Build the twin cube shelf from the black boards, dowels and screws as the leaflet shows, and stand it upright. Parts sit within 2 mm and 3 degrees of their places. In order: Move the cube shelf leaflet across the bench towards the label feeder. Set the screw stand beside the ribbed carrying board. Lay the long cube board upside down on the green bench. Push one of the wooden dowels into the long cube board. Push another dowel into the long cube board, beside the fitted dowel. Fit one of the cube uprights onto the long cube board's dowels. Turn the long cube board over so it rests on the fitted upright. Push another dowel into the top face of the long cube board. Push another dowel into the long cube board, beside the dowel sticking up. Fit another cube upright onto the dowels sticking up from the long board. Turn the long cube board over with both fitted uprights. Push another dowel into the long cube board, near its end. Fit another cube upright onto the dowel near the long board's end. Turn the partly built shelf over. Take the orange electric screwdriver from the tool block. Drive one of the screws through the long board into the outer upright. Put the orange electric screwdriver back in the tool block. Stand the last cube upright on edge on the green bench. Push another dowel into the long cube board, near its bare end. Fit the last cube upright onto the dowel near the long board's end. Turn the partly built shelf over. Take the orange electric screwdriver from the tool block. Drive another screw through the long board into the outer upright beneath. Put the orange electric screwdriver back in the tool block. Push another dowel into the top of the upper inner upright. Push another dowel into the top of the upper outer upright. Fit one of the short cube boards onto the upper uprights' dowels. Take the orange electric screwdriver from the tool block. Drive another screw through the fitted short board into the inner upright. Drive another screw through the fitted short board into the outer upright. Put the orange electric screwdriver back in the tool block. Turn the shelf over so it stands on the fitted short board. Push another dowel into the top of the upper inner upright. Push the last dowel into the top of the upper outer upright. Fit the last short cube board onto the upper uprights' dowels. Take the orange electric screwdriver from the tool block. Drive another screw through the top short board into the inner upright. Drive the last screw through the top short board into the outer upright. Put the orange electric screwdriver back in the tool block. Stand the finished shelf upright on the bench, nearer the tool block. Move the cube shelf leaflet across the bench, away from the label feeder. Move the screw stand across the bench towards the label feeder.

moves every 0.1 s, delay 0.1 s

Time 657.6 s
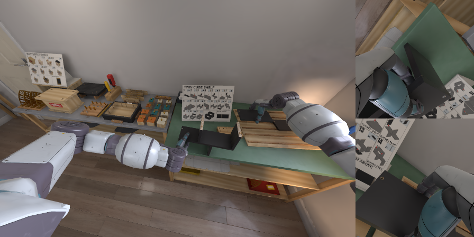C545 R635648406502600502510498599104t521498654i529622655m505622654e643594266 L512660365542499591500400499010t520463655i530434653m506433654e389600321

R456470483
R456469484499501501500
R457467484500501500500
R456467484500501500500
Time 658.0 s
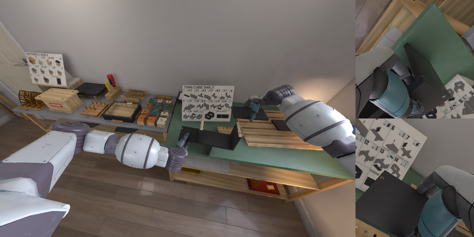C545 R617635399501600502512498599104t521498654i529622655m505622654e646593262 L512660365542499591500400499010t520463655i530434653m506433654e389599321

R456467484499501501500e501494505
R456468484499502501500e499494509
R456469484e497495511
R454471484499501500500e494497513
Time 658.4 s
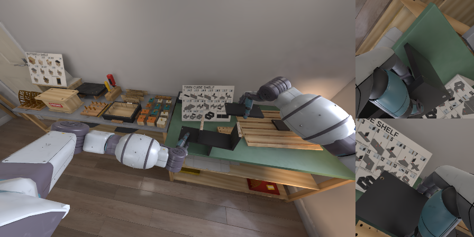C545 R600622391501600502515498599104t521498654i529622655m505622654e646591262 L512660365542499591500400499010t520464655i530434653m506433654e389599321

R454473484499501500500
R453477483499501500500
R451482482499501500500
R450485482499502500500
